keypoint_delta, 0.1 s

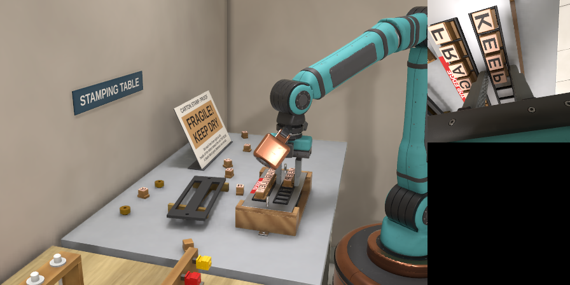R 193 451 1127, 0 100 0, 94 0 -33, 37. Camera 527, 0 29 96, 100 1 0

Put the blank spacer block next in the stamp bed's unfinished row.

R499490500
